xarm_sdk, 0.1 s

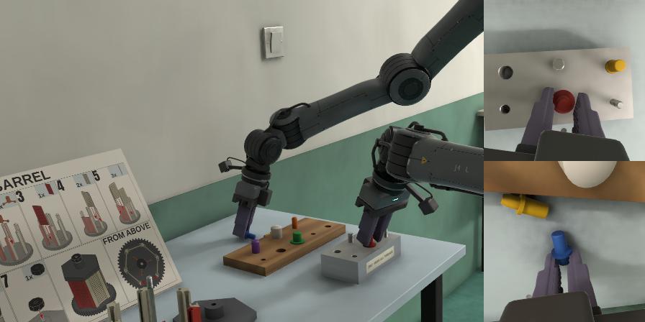R 659 -172 22, 30 7 -95, 14 98 12, 12. L 352 -26 67, 31 -27 -91, -65 -76 0, 24. Base. Camera 289 1142 490, 26 -94 -21, -97 -25 -7
right.set_servo_cartesian([658.8, -171.6, 22.0, 172.7, 16.7, 169.6])
right.set_gripper_position(108)
left.set_servo_cartesian([352.4, -26.0, 66.8, 179.8, -24.0, -40.7])
left.set_gripper_position(218)
base.move(0.0, 0.0, 0.0)

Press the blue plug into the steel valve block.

right.set_servo_cartesian([659.9, -171.3, 39.9, 171.5, 17.8, 165.2])
right.set_gripper_position(3)
left.set_servo_cartesian([352.4, -26.1, 81.8, 179.8, -23.9, -40.7])
base.move(0.2, -0.1, 0.0)
